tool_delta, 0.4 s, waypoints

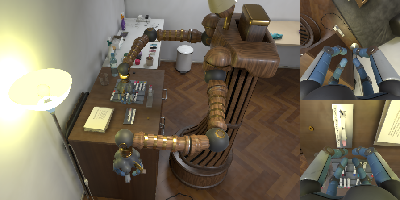R -172 1119 1243, 1 100 -2, -65 2 76, 27, tips 0 -23 179, 23 0 179, 0 23 179, -23 0 179. L -109 1044 603, 0 100 0, 3 0 -100, 33, tips 0 26 179, 26 0 179, 0 -26 178, -27 0 179. Base. Camera 2062, 0 67 74, 100 0 0

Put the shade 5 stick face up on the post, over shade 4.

R451589497499499501489t500505498i492500496m500492496r509500496 L500501500500500500501t500500500i500500500m500500500r500500500 B500500500
